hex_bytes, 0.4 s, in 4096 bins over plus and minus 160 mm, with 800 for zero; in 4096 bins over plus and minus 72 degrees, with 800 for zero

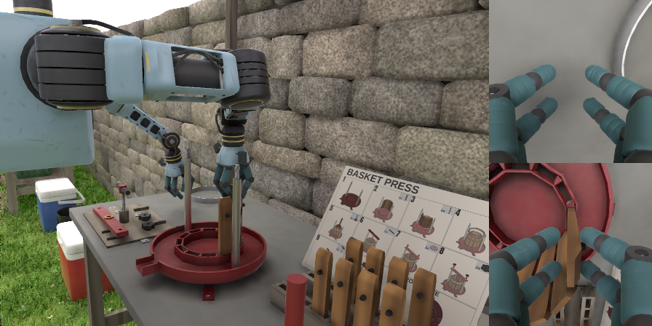R -23 305 965, 2 100 1, 81 -3 59, 17, tips 19 -17 131, 19 17 132, -19 16 131, -19 -17 131. L -230 429 1352, 16 97 20, 62 -26 74, 26, tips 19 21 131, 19 -21 131, -19 -21 131, -19 21 131. Base. Camera 493, 1 22 98, 100 -3 0

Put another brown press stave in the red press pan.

8087E579D800800800CFC8008008008007F27F4800800800800815800800800800800800800C4F800800800800800800800800800800800800800800800
